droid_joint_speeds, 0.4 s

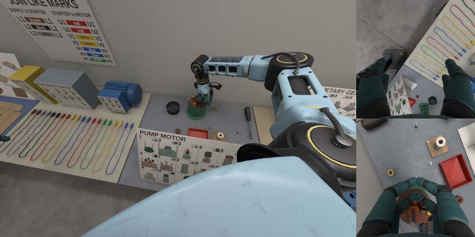R joints 83 54 -103 81 -94 90 86, 455 -376 149, -28 -19 -94, -53 84 -2, 0, tips 18 -4 131, 19 8 131, -19 7 131, -19 -5 131. L joints 136 82 -123 113 -80 100 29, 397 384 354, 0 0 -100, 100 0 0, 112, tips 19 66 131, 19 -66 131, -19 -66 131, -19 66 131. Torso joints 848. Base. Head -26 57. Camera 113 -29 685, 49 -24 -84, -43 -90 0

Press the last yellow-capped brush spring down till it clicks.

[-0.03, -0.03, 0.00, -0.06, 0.00, -0.02, -0.02, 1.00, 0.000, 0.000, 0.000, 0.000, 0.000, 0.000, 0.000, 0.000, 0.000, 0.000, -0.002, 0.001, -0.01, -0.03, 0.00, -0.03, 0.01, -0.01, 0.00, 0.00, 0.000, 0.000, 0.000, 0.000, 0.000, 0.000, 0.000, 0.000, 0.000, 0.000, 0.000, 0.000, -0.001, 0.000, 0.000, 0.000, 0.00, 0.00]
